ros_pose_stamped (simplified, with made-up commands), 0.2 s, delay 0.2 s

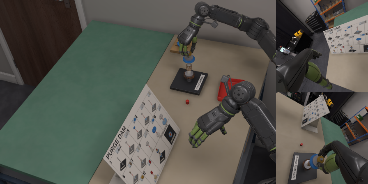R 396 -558 208, 0 0 -100, 91 42 0, 19, tips 15 27 124, 24 60 125, 6 62 125, -10 41 57, -21 41 52. L 525 75 365, 0 0 -100, -100 0 0, 96, tips 15 12 123, 21 -106 124, 4 -106 125, -13 -107 122, -28 -104 102. Base. Camera 838 887 1459, -8 -71 -70, -97 21 -10
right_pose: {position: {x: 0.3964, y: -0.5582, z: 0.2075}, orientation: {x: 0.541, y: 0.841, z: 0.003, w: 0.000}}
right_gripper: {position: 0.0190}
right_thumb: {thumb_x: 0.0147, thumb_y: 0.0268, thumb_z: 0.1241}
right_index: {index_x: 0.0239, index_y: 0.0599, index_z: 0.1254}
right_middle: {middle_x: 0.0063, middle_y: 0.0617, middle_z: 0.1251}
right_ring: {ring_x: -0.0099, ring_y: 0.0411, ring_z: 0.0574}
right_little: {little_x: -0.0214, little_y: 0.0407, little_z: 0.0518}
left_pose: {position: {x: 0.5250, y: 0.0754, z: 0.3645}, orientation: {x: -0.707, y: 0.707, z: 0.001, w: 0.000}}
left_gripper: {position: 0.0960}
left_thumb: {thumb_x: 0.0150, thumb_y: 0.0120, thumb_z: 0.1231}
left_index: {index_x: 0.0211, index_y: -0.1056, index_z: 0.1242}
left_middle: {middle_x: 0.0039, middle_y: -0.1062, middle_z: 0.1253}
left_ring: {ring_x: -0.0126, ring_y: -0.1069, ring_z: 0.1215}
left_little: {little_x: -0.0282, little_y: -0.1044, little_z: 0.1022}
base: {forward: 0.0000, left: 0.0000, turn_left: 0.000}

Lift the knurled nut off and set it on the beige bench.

right_pose: {position: {x: 0.3967, y: -0.5589, z: 0.2091}, orientation: {x: 0.544, y: 0.839, z: 0.003, w: -0.001}}
right_gripper: {position: 0.0038}
right_thumb: {thumb_x: 0.0158, thumb_y: 0.0378, thumb_z: 0.1221}
right_index: {index_x: 0.0223, index_y: 0.0529, index_z: 0.1233}
right_middle: {middle_x: 0.0056, middle_y: 0.0566, middle_z: 0.1233}
right_ring: {ring_x: -0.0108, ring_y: 0.0436, ring_z: 0.0553}
right_little: {little_x: -0.0216, little_y: 0.0423, little_z: 0.0511}
left_pose: {position: {x: 0.5250, y: 0.0750, z: 0.3644}, orientation: {x: -0.707, y: 0.707, z: 0.001, w: 0.001}}
base: {forward: 0.0001, left: -0.0002, turn_left: 0.000}
